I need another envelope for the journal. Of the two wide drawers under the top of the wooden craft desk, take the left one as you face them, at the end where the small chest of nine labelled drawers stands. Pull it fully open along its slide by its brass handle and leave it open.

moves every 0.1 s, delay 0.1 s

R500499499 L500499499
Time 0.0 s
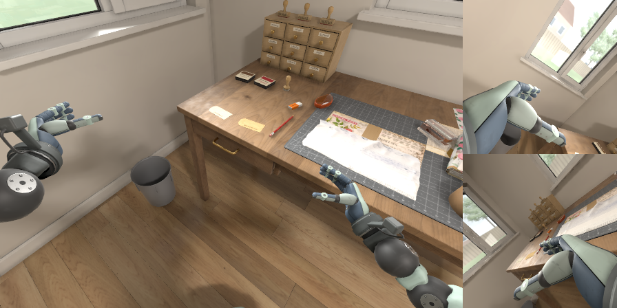C546 R555602328414492550550501587081t513490603i518589604m503590605r489590602e622585232 L422561341545510589589495455081t513510603i518411604m503411605r489410602e376546241

L500501499
R500499499e500505496 L500505499e500506500
Re499511493 L500510499e500511500
Re499514491 L500513499e500514500
Re499513492 L500513499e500514500
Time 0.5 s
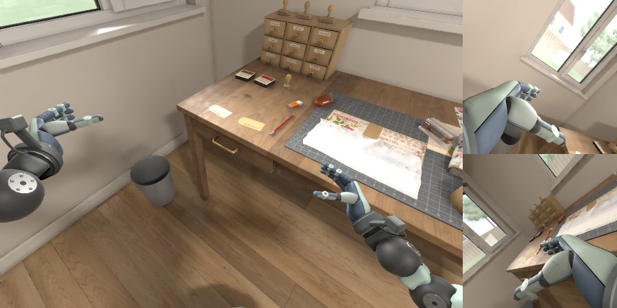C546 R555600328414492550550501587081t513490603i518589604m503590605r489590602e622585230 L422561341545510589589495455081t513510603i518411604m503411605r489410602e376546241

Re499511494 L500512499e500513500
R500500500 L499507499
hold
L500500499
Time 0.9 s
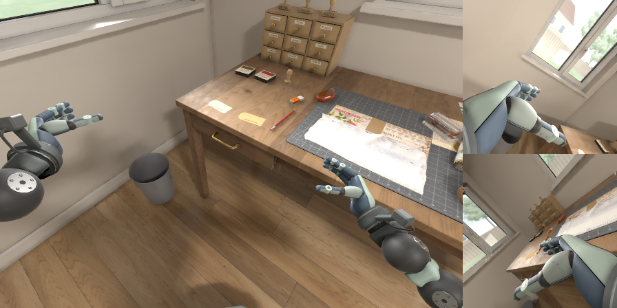C546 R555595328414492550550501587081t513490603i518589604m503590605r489590602e622584228 L422561341545510589589495455081t513510603i518411604m503411605r489410602e376546241

hold
hold
L507507505501502504500t500499500i500501500m500501500r500501500
L514514511503504508500t500496501i500504501m500504500r500505500
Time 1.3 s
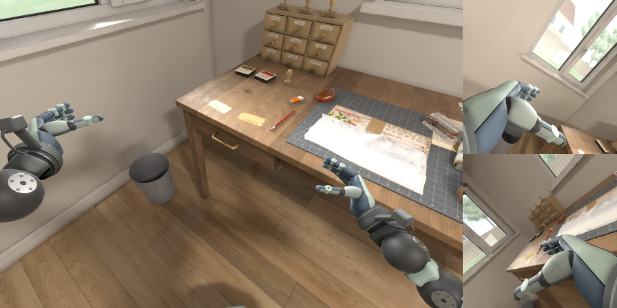C546 R555595328414492550550501587081t513490603i518589604m503590605r489590602e622584228 L422561341546510588589496454081t513510603i518411604m503411605r489410602e376546241

L518519514504505510500t500493501i500507501m500508500r500508500
L519520515504505510500t500491501i500509501m500510500r500510500e497521517
L519520514503505510500t500489500i500510500m500511500r500510500e498525520
L519519515504505511500t500489500i500510500m500511500r500510500e500525525
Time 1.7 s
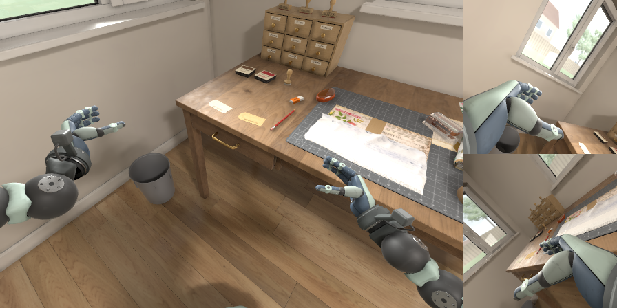C546 R555595328414492550550501587081t513490603i518589604m503590605r489590602e622584228 L430570347550512586585510449069t513502605i518420606m503420605r490420602e375551247

L519518515504505511500t500489500i500510500m500511500r500510500e504523529
L519519516504505511500i500504500m500503500r500506500e508517534
L523522519505506513500t500499500i500499500m500501500r500501500
L527526521506507515500t500498500i500501500m500502500r500502500
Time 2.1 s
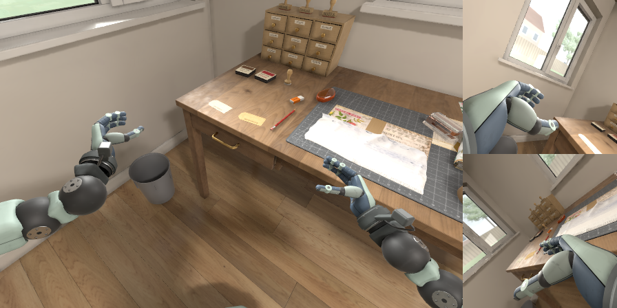C546 R555595328414492550550501587081t513490603i518589604m503590605r489590602e622584228 L439579354554517582578526443048t513490605i518430606m503430605r490430602e377560259

L528528523507508516500t500492500i500505500
L528528523507508517500t501480497i500512499m500506499
L527527522506508517500t500501500i500501500m500501500
L527526521506508516500t500506500i500499500m500501500r500501500
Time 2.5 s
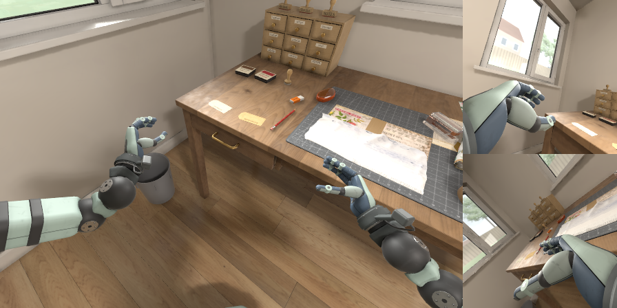C546 R555595328414492550550501587081t513490603i518589604m503590605r489590602e622584228 L451591363559523578562549439030t513479604i518437605m503434605r490432602e388565277

L526525521506507516500t499510501i500495500m500498500r500501500
L525525520506507516500i500498500m500499500r500499500
L523524520505508516500r500499500
L522523519505508517500t500501500
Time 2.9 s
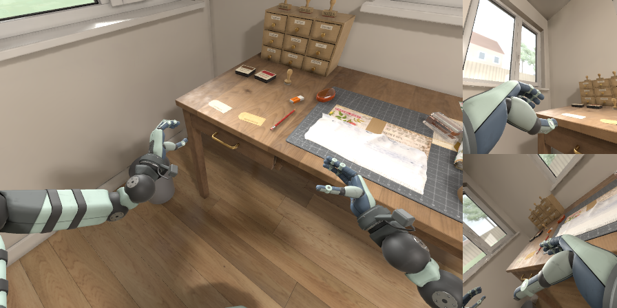C546 R555595328414492550550501587081t513490603i518589604m503590605r489590602e622584227 L462602372561530573541567438043t513488605i518433605m503433605r490432602e399570288

L521521518505507517500
L521520517506507516500
L519519516506507516500
L517518515505507517500
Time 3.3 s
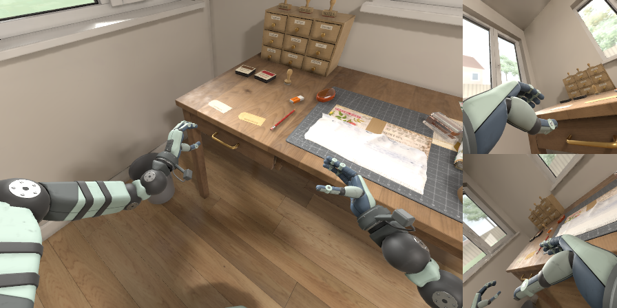C546 R555595328414492550550501587081t513490603i518589604m503590605r489590602e622584227 L471612380560539569517579441043t513489605i518432605m503433605r490432602e409574295

L516515514505508517500
L515514513505508516500
L513512512505507516500
L511511511505507516500
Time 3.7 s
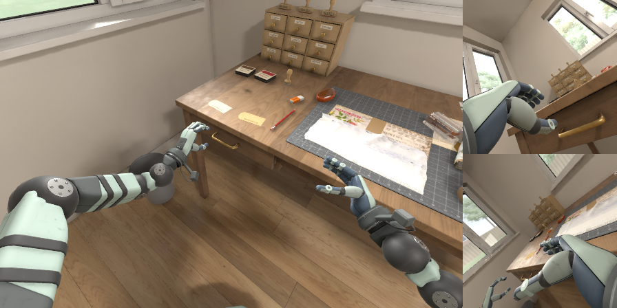C546 R555595328414492550550501587081t513490603i518589604m503590605r489590602e622584227 L478619386558548566490584447044t513489605i518432605m503433605r490432602e417578299

L509508509505507514500
L506506506504505512500
L503503503503504509500
L502501502502503506500
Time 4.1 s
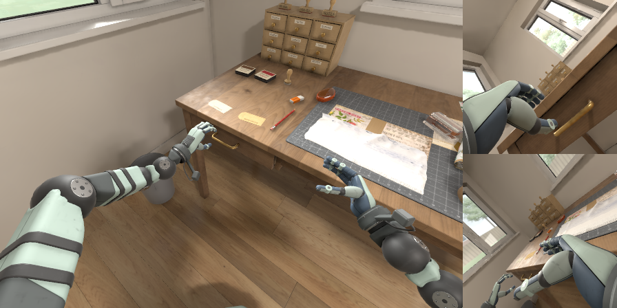C546 R555595328414492550550501587081t513490603i518589604m503590605r489590602e622584227 L482623390553555564469584455044t513489605i518432605m503433605r490432602e424580301

L500500501501501503500
hold
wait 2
L500499499
L500499498
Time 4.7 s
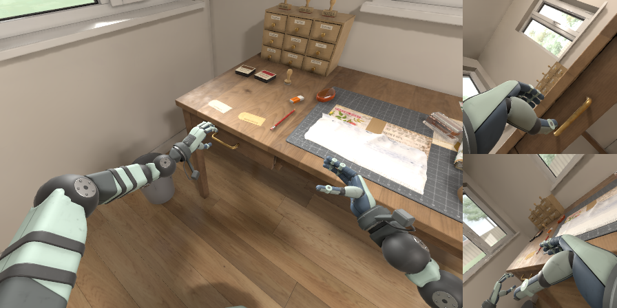C546 R555595328414492550550501587081t513490603i518589604m503590605r489590602e622584227 L482623390552556564465583456044t513489605i518432605m503433605r490432602e425580301

hold
L499498498
hold
hold
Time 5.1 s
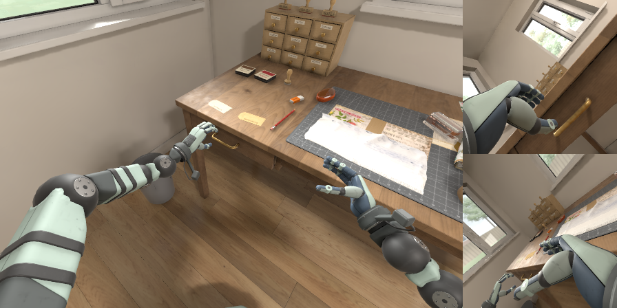C546 R555595328414492550550501587081t513490603i518589604m503590605r489590602e622584227 L482623390552556564465583456044t513489605i518432605m503433605r490432602e425579301

hold
L504509501t500497500i500503500m500503500r500503500
L509519503t500495500i500505500m500505500r500505500
L514526509500501500500t500495500i500505500r500505500
L516524515501501500500t500495500i500505500m500505500r500505500
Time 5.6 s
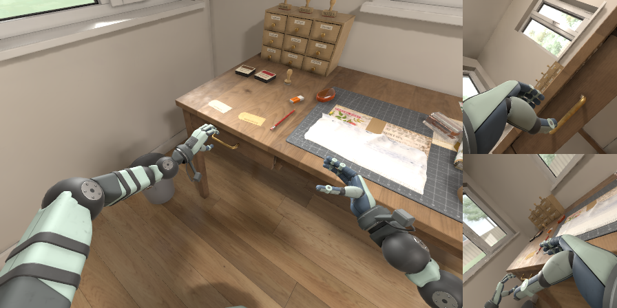C546 R555595328414492550550501587081t513490603i518589604m503590605r489590602e622584227 L484627391552556564465583456039t513486605i518435605m503435605r490434602e427584301

L514518513t500496500i500505500m500505500r500505500
L508510508t500496500i500506500m500505500r500505500
L506502506t500495500i500506500m500505500r500505500e518525491
L505502505t500495500i500506500m500505500r500505500e519520492
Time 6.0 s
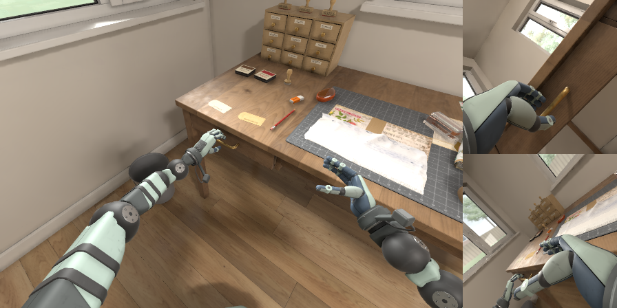C546 R554595328414492550550501587081t513490603i518589604m503590605r489590602e621584227 L490635396553556564464583457027t513481605i518441605m503441605r490440602e440602298

L502503504500500500500t500495500i500506500m500505500r500505500e520515493
L500506503t500495500i500506500m500505500r500505500e517509496
L501502502t500495500i500506500m500505500r500505500e510502499
Lt500495500i500506500m500505500r500505500
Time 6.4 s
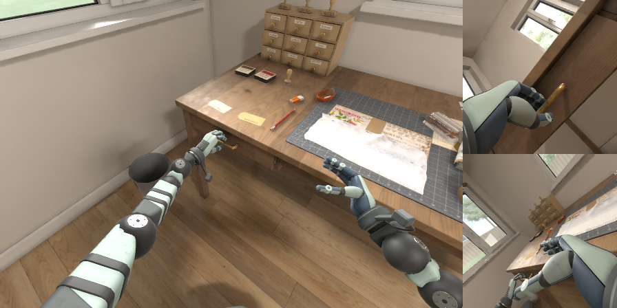C546 R554595328414492550550501587081t513490603i518589604m503590605r489590602e621584227 L491637398553556564464583457015t513475605i518449606m503447605r490447602e447608296

L500498499t500495500i500506500m500505500r500505500
Lt500494500i500506500m500505500r500505500
Lt500494500m500505500r500505500
Lt500494500i500502499m500505500r500505500
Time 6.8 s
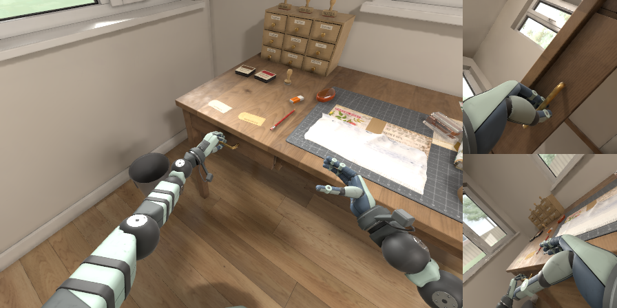C546 R554595328414492550550501587081t513490603i518589604m503590605r489590602e622584227 L492638399553556564464583457003t513469605i518454606m503454605r490453602e448608295

Lt501490497i499509497m500502499r500506500
L498498497t502478490i498516494m500504497r500506500
L493498491t504468481i498523489m501506495r501506497e468494503
L487498483r501507496e447486504
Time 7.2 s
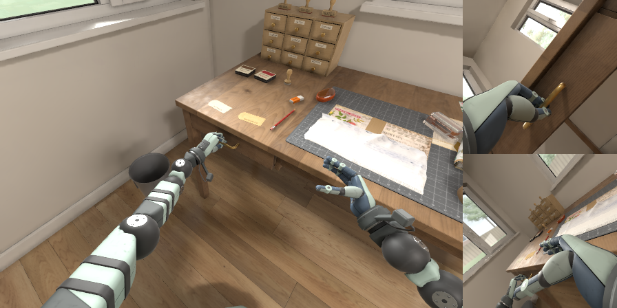C546 R554595328414492550550501587081t513490603i518589604m503590605r489590602e621584227 L492638399553556564464583457000t513466605i519455606m503458604r489458603e447608296

L479498473500500500500t504468481i496522488m500506497e438477502
L473498466499500501500t504470483r501505498
L467498460498500502500
L464498455497500502500
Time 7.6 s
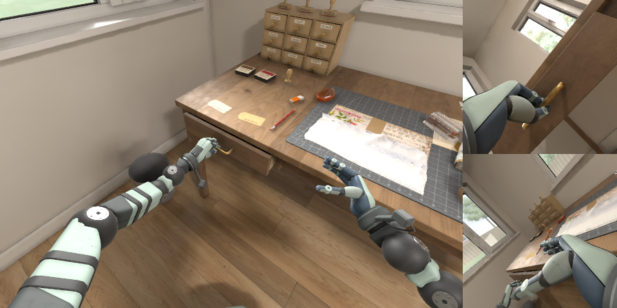C546 R554595328414492550550501587081t513490603i518589604m503590605r489590602e622584227 L485638390552557563463582456000t513465604i518458605m503461603r489460602e424599296

L462498453497500502500
L462498453497500502500
L462498454497500503500
L461498454497500503500e460482471
